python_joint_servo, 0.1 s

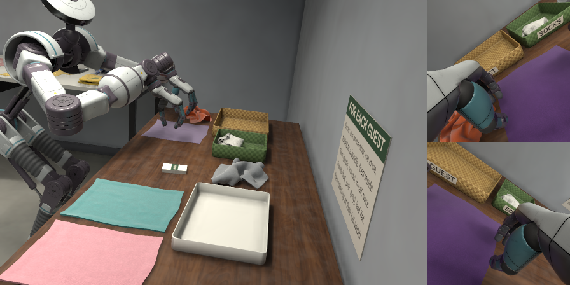R joints 104 49 -66 126 47 -92 69, 696 -129 876, 2 0 -100, 100 -1 2, 34, tips 21 31 153, 30 85 155, 6 85 155. L joints 98 43 -57 125 43 -97 64, 699 108 878, 2 0 -100, -100 1 -2, 34, tips 22 -31 153, 30 -85 154, 6 -85 154. Torso joints 291. Base. Camera 1075 -1801 1402, -10 94 -33, 99 14 9
right.servo_j([1.823, 0.851, -1.143, 2.199, 0.818, -1.601, 1.198])
right.gripper.move(0.034)
right.move_thumb(0.021, 0.031, 0.153)
right.move_index(0.030, 0.085, 0.155)
right.move_middle(0.006, 0.085, 0.155)
left.servo_j([1.703, 0.758, -0.996, 2.184, 0.759, -1.693, 1.121])
left.gripper.move(0.034)
left.move_thumb(0.022, -0.031, 0.153)
left.move_index(0.030, -0.085, 0.154)
left.move_middle(0.006, -0.085, 0.154)
torso.move(0.291)
base.move(0.000, 0.000, 0.000)

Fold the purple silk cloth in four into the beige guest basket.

right.servo_j([1.820, 0.850, -1.145, 2.199, 0.815, -1.599, 1.198])
right.move_middle(0.006, 0.086, 0.155)
left.servo_j([1.699, 0.759, -0.997, 2.184, 0.755, -1.689, 1.121])
left.move_thumb(0.022, -0.030, 0.153)
